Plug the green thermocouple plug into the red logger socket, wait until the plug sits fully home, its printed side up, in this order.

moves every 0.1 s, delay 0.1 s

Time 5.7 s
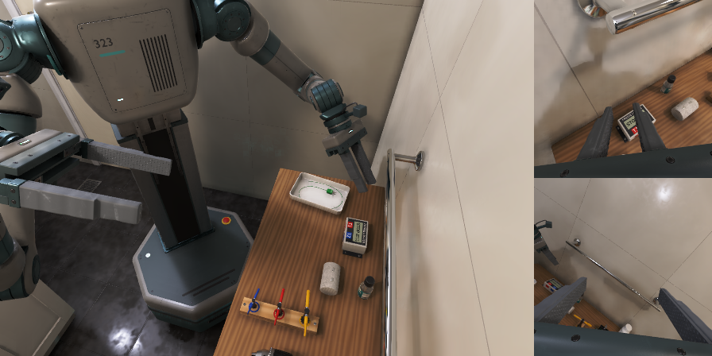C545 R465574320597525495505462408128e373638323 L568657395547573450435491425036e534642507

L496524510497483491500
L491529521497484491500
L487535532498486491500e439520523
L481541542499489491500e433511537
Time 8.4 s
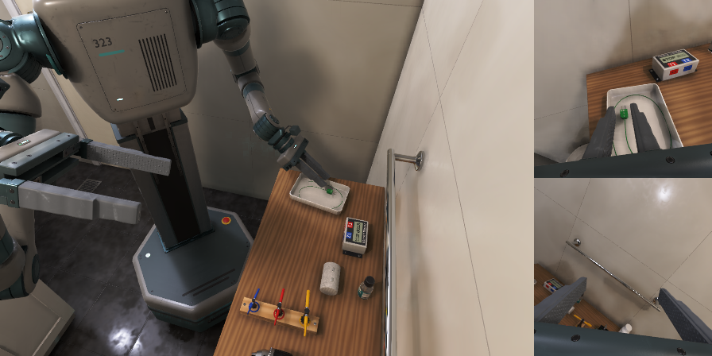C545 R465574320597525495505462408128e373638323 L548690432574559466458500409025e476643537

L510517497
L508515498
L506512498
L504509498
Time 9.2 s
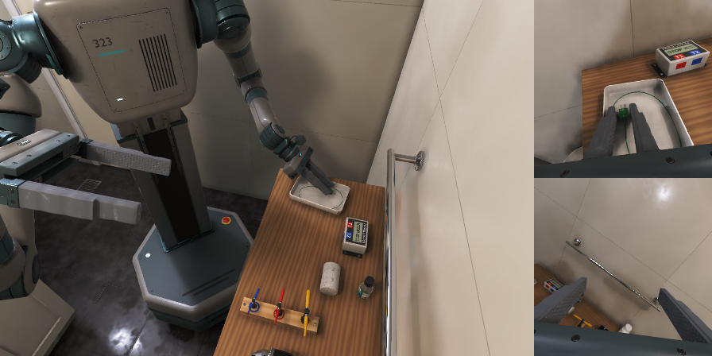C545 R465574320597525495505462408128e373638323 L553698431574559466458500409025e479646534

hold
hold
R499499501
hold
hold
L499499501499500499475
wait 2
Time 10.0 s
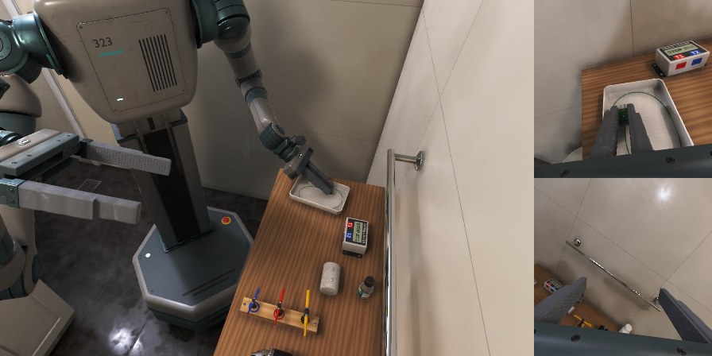C545 R465574320597525495505462408128e373638323 L553698431574558466458500409015e479646534

L499499501500500500500
L499494500
L499486498
L497476491500499500500
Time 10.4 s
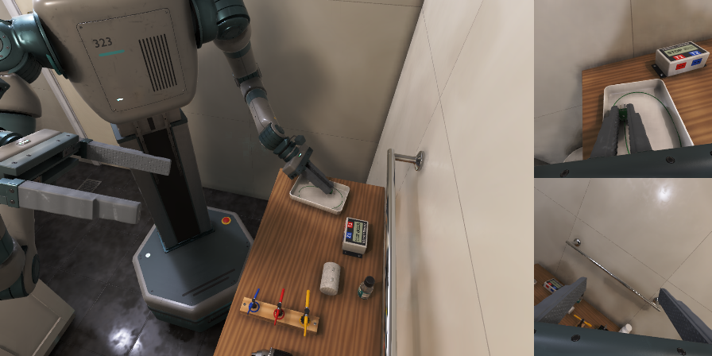C545 R465574320597525495505462408128e373638323 L553698431574558466458500409015e478646534

L494468481500498500500
L490469468500495500500
L487475456500493500500
L485485447500492500500
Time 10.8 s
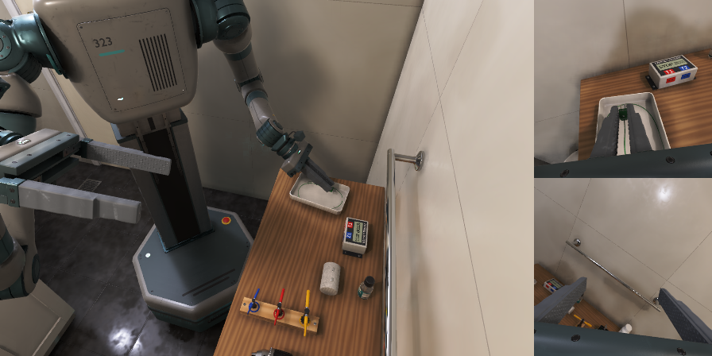C545 R465574320597525495505462408128e373638323 L551689424575558468461500408015e480649530

L485493443500492500500e479548420
L486501442500492500500e478541419
L488508444499493500500
L494514451499494500500
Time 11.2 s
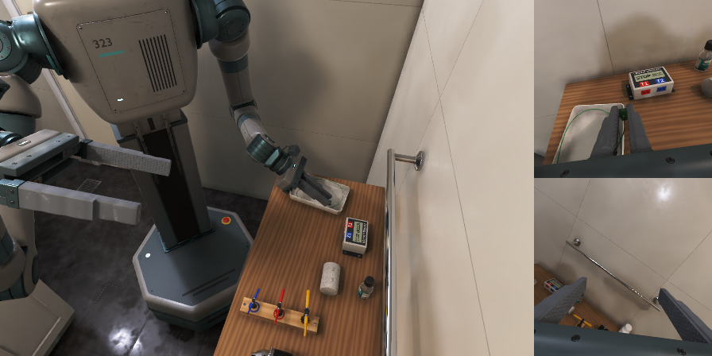C545 R465574320597525495505462408128e373638323 L547687409577558475469500405015e474664507

L502518461499496500500
L510516473
L515511484
L517506491
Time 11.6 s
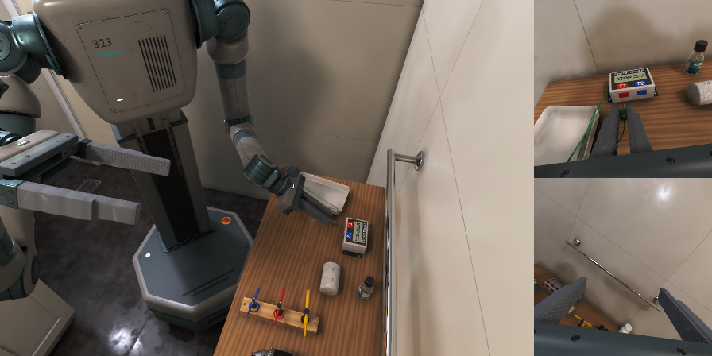C545 R464574320597525495505462408128e373638323 L547692394579558479474500403015e472670490

L515502496
L510501498
hold
L502499500
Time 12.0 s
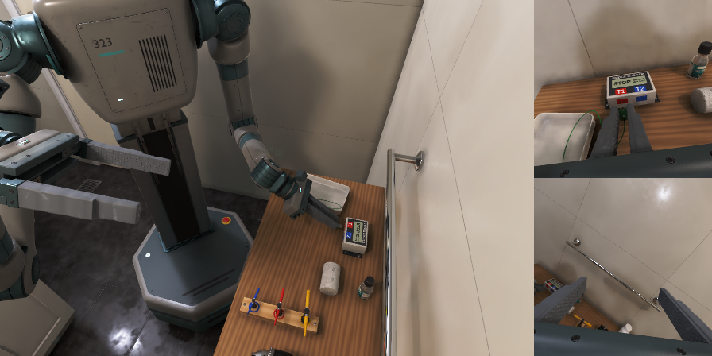C545 R465574320597525495505462408128e373638323 L552693392579558479474499403015e476671487

hold
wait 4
L501499500501499501500
L503499500
L504499499
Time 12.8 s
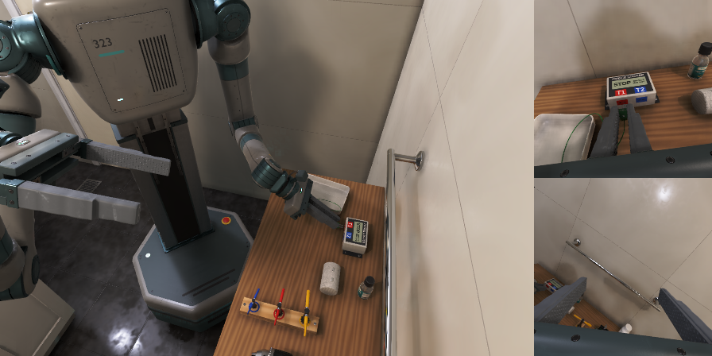C545 R464574320597525495505462408128e373638323 L552693392578558479474500403015e476671487

L504500500
L504500500
L504499500
hold
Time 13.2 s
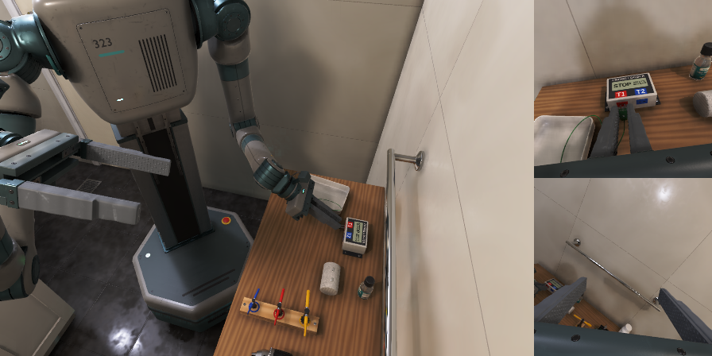C545 R465574320597525495505462408128e373638323 L553693392578559480475500403015e477671485

hold
hold
hold
hold
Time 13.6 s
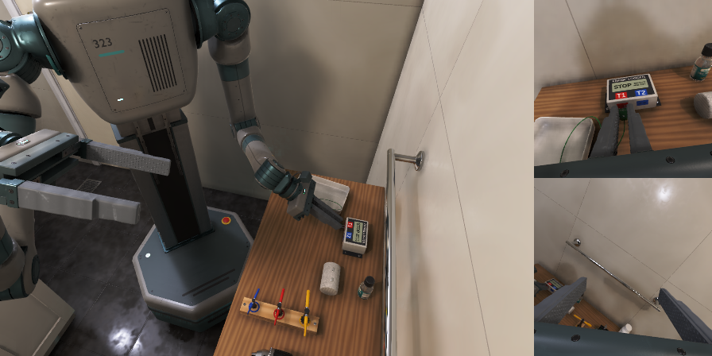C545 R464574320597524495505462408128e373638323 L554693392578559480475500403015e478671485

L502499500
L504499500
L506499499
L507499499
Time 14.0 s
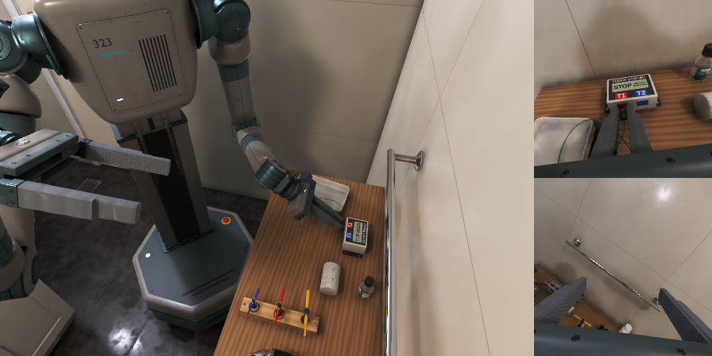C545 R464574320597524495505462408128e373638323 L554693392578559480475500403015e478671485

L508499499
L508499499
L508499499
hold
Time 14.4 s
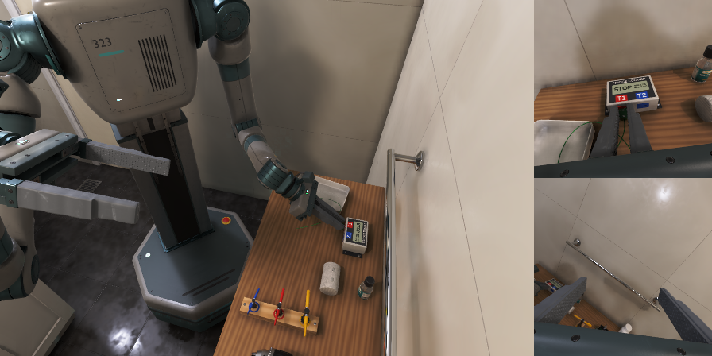C545 R464574320597524495505462408128e373638323 L556693391578560480475500403015e480671484

L502499500
L501499501
L500499501
L499499501
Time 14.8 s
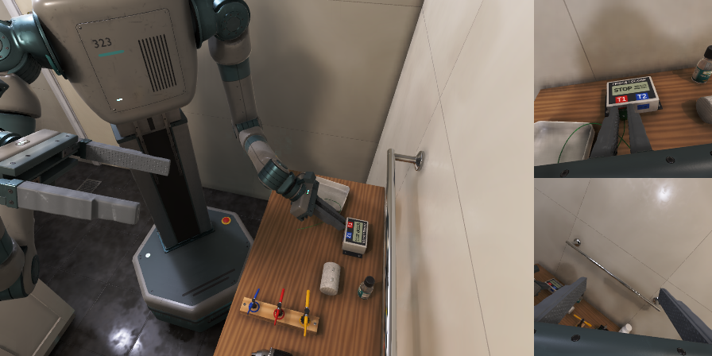C545 R464574320597524495505462408128e373638323 L556693391578560480475500403015e480671484

hold
hold
L499499501500500500515
hold
hold
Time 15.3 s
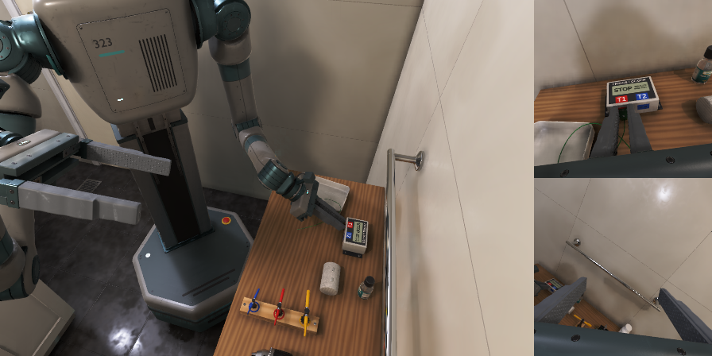C545 R465574320597525495505462408128e373638323 L556693391578559480475500403024e480671485

hold
L500500501500500500515
L496496502
L489491503
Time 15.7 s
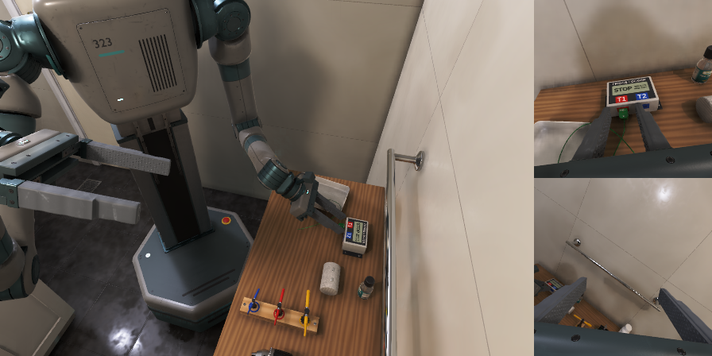C545 R465574320597524495505462408128e373638323 L556693391578559480475500403045e480671484

L479482506
L470473508
L466466510e476501500
L465463510
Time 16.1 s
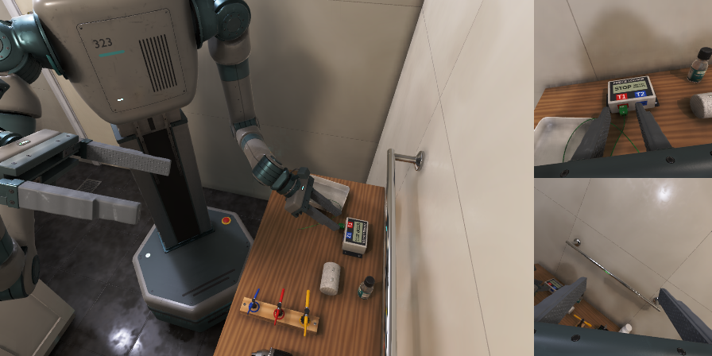C545 R465574320597525495505462408128e373638323 L551689392578559480475500403045e477671485

L469465509
L475469507
L483478505
hold
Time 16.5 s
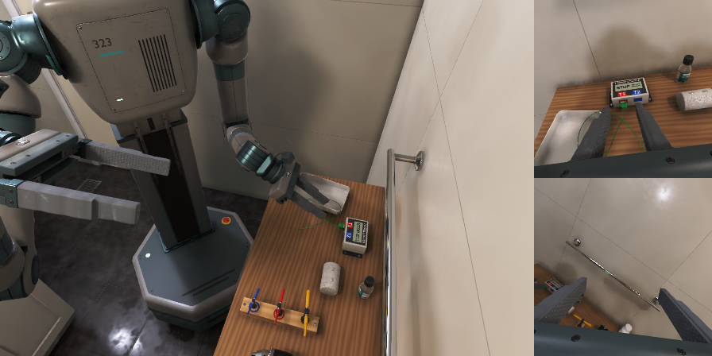C545 R464574320597524495505462408128e373638323 L541678395578559480475500403045e469671485

hold
hold
hold
hold
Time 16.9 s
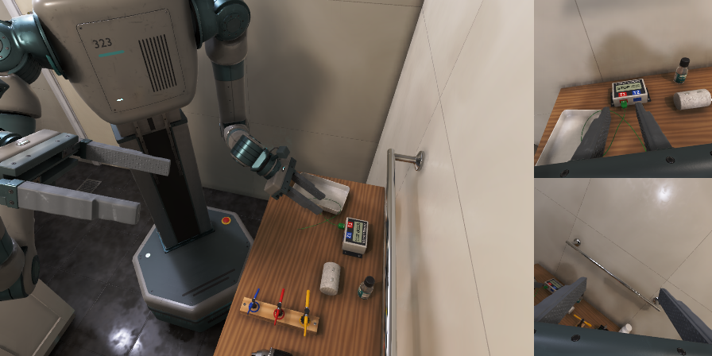C545 R464574320597524495505462408128e373638323 L539675396578559480475500403045e468671484

hold
hold
hold
hold
